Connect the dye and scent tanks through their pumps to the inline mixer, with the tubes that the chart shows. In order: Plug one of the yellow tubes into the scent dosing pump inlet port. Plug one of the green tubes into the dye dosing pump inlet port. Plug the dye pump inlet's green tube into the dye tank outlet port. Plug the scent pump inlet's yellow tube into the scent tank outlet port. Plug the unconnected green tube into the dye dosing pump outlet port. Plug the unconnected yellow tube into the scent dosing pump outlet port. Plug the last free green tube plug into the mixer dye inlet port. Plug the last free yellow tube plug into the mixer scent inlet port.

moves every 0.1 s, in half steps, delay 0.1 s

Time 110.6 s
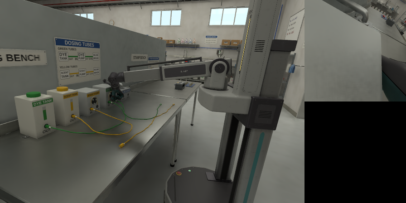C515 R429598589476597495544515588000t515536605i519559604m507532569r493528563l483531556e456541558

R501502498
hold
hold
Rt502513491i502487491l500500501
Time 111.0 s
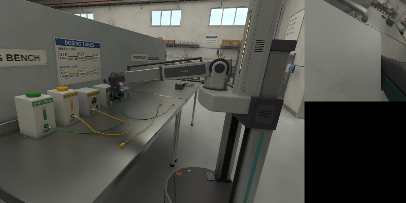C515 R429598589476597495544515588000t516536605i519559604m507532569r493528563l483531556e456541558

Rt501505497i501495497
R499500502t500499500i499500500r500500499l501500500
Ri499501500r501500500l501500500
Rt500499500r500500501
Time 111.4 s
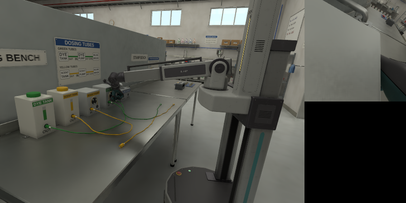C515 R430598589476597495545516588000t515535605i519560604m507532569r493528563l483531556e456541558

Rt500499500i500501500r499500500
Rt500496500i500503501r499500500
Rt501492501i499507501m500500505r499500503l500499503
Rt501490500i498512501m499501510r500499505l499500509
Rt501493500i498508501m499502513r499501509l500500507
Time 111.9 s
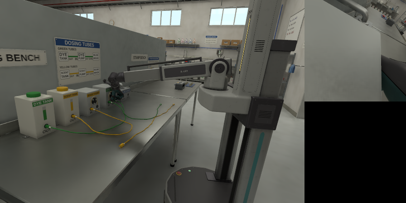C515 R429598589476597495545516588006t516528605i518567605m507532574r492528567l483530559e456541558

Rt501497499i499503500m499502510l500502510
Rt501500499m500503508
Rm500501503r500501503
Rm500501503r500501503
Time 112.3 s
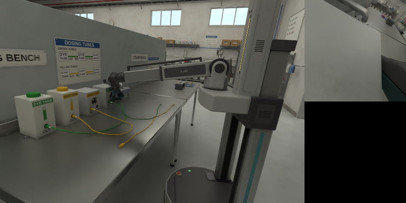C515 R429598589476597495545515588012t517525604i517570605m507535585r492530575l482531567e456541558

Rm500501502l500501502
R503498500r500501502l500501502
R504494498l500501502
R507486498
R511480496
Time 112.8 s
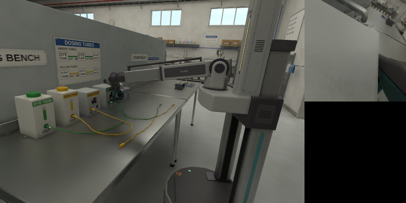C515 R430597589476597495545515588012t517525604i517570605m507536587r492531578l482532569e457539558

R523472491l500500501
R537466484
R557466467500498500500
R568468450500494500500
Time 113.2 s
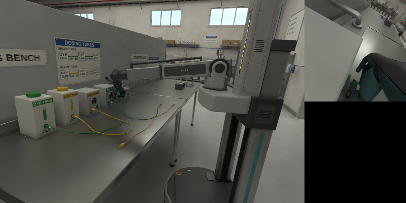C515 R437590586475597495544516588012t517525604i517570605m507536587r492531578l482532570e466533554

R561468431502486501500
R544472417503478500500
R529478407503470500500
R520482402502466501500
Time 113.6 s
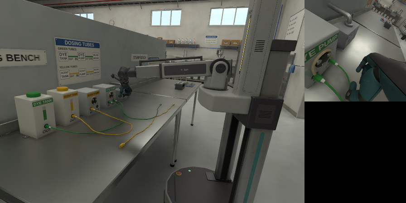C515 R449583569475597494532514594012t517525604i517570605m507536587r492531578l482532570e482528538

R518486402502466501500
R518490402502466501500
R518494402500466503500
R516498401500466503500
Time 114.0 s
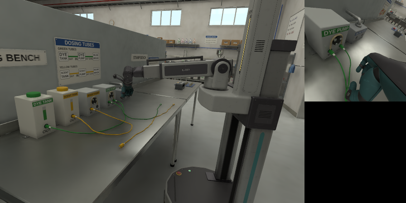C515 R453580547476597490506512599012t517525604i517570605m507536587r492531578l482532570e493526521

R515498399503466503500
R512498400503466503500
R506500400500466503500
R502502399500466503500
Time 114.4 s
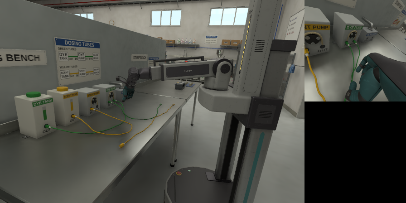C515 R456580524477596486481509598012t517525604i517570605m507536587r492531578l482532570e502526505

R500502398500466503500
R502502399500468503500
R506502400502468501500
R509504400502466501500
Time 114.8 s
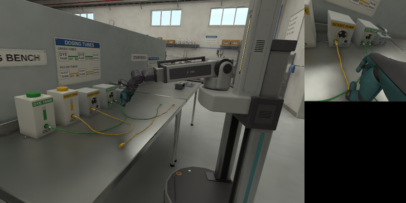C515 R457580501479596483457507590012t517525604i517570605m507536587r492531578l482532570e508527490

R512508400500466503500
R513510401500468503500
R518514402500468503500
R518518402502466501500
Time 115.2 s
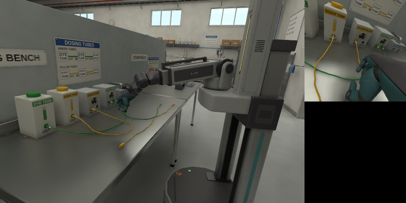C515 R460582478482596480436504576012t517525604i517570605m507536587r492531578l482532570e514530477

R518522405502466501500
R519528406499466502500
R525536411499468502500
R530542418502470501500
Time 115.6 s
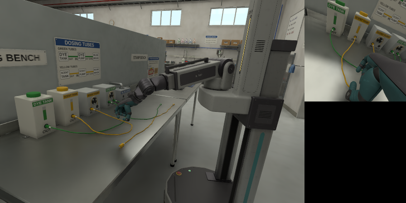C515 R465587456486597478418501558012t517525604i517570605m507536587r492531578l482532570e519535465

R529544432502478501500
R523542451499488502500
R516536469498494499500
R510526479498496499500
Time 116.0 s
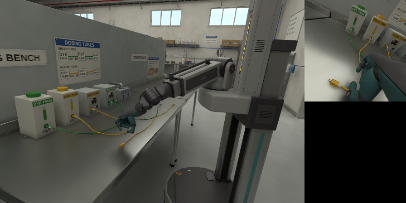C515 R472597443488597478411499546012t517525604i517570605m507536587r492531578l482532570e524543458

R502512491
hold
R499500502
hold
R497502500
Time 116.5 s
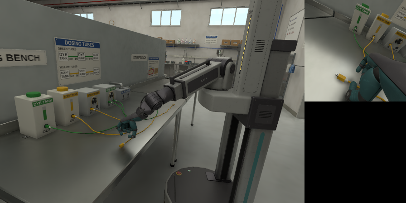C515 R473599440488597477410500545012t517525604i517570605m507536587r492531578l482532570e524544457

R494504492
R490508484
R488514477498498499500
R488520474
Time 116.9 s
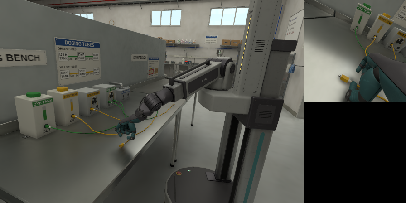C515 R471601437489597477410500544012t517525604i517570605m507536587r492531578l482532570e522546454

R488526480500498500500
R492532488
R495528496
R499518502
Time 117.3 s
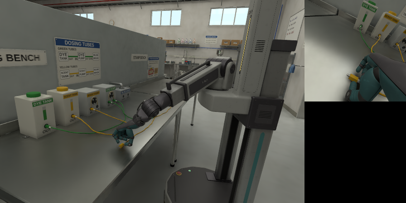C515 R469607433489597477410500543012t517525604i517570605m507536587r492531578l482532570e520551451

R500512503
R499508502
hold
R499502502
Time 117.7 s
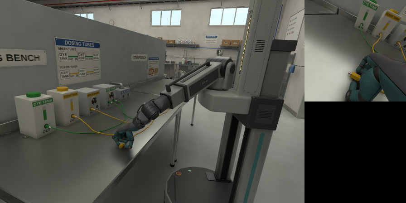C515 R470609434489597477410500543012t517525604i517570605m507536587r492531578l482532570e520553451

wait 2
Rt500503500i500497500
R499504502t500505500i500496500
hold
Ri500496500
Rt500502500i500496500
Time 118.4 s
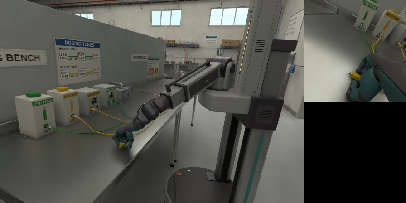C515 R470609434489597477410500543006t517530604i518566604m507536587r492531578l482532570e520553451

hold
Rt500502500i500496500
Rt500503501i501496500
Ri501496500
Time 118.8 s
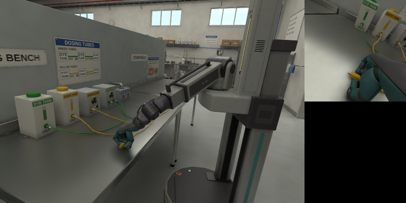C515 R470609433489597477410500543002t518532603i518561604m507536587r492531578l482532570e520553451

Rt500502499i500498499
Rt501509496i502491495m500499497r500499497l501500498
Rt502515492i503485490m500498496r500499496l502499496
Rt502517491i504484489m500498496r500499496
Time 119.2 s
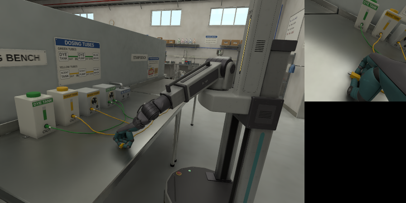C515 R470610434489597477410500543000t518534603i519560604m507535585r492530576l482532568e520553451

Rt502518490i503482488m500498496r500499496l502499496
Ri504483489m500498496r500499496l501499496
Rm500498496r500499496l501499496
Rm500499496r500499496l501499496
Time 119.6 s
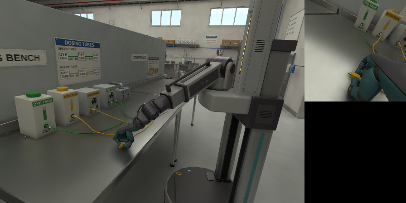C515 R470609433489597477410500543000t518535603i519559603m507533579r492529572l483530563e520553451

Rm500499496r500499496l501500496
Rm500499496r500499496
Rm500499496r500499496l500500498
Rm500499496r500500496l500500498
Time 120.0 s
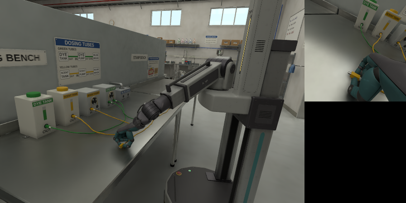C515 R470609433489597477410500543000t518535603i519560604m507531574r492528567l483530558e521553451

hold
R496500502
R496494502m500501498r500500497l500501499
R493482505t501516490i504484489l500501500
R489470509
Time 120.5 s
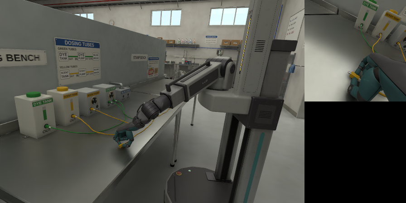C515 R469607434489597477410500543000t519535604i519558603m507532571r492528565l483531556e520551451

R480460517498504499500t500513491i502489494m500501498r499501498
R467452530498512499500t500508494i501493497l501500500
R452452541498520499500i501494497
R440456549497528497500t500508493i500493496
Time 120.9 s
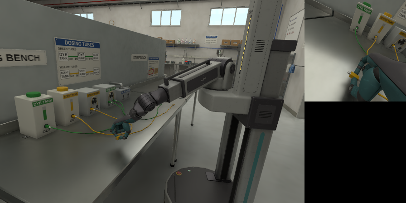C515 R462598440488596477414502551000t519536605i519558603m507533570r492529564l483531556e514543454

R435464552497534497500t500510492i502491495
R433470554497536497500t500512491i502489493l500500501
R434474556497536497500t501514490i502487492
R435480558498536496500t501515488i501486491
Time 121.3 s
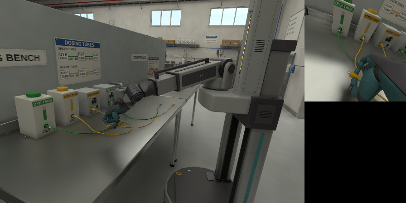C515 R448590452484596477430506572000t518536605i520558603m507533570r492529564l483531556e499536458

R437482562500536497500t501517487i502484490
R441482566498538499500
R448482571497538497500i503485490
R452484575497536497500t501517486
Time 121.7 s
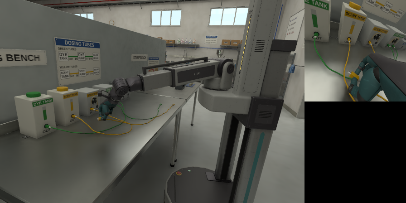C515 R435586466481596480454509588000t518536605i519558603m507533570r492529564l482531556e484532463

R461488580498534496500t501516487i503487491
R468490583498536496500t501515488i503487492
R479492587498536499500t500513489i502489494l501500500
R487496589498536499500t501514488i503488493
